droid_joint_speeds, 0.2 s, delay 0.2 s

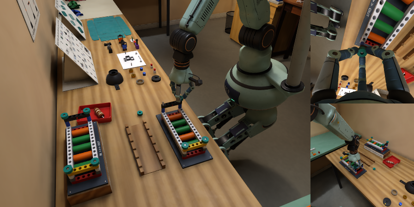R joints -20 13 116 -6 40 26, 376 138 104, 0 0 -100, 100 -4 0, 19, tips 0 -19 146, 16 8 146, -13 8 146. Torso joints 151. Base. Camera 647 838 683, -17 -75 -64, -97 25 -3

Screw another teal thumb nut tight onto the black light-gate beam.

[0.01, 0.00, 0.00, 0.02, 0.03, 2.13, 0.97, 0.000, 0.000, 0.000, 0.000, 0.000, 0.000, 0.000, 0.000, 0.000, 0.000, 0.000, 0.000, 0.00]
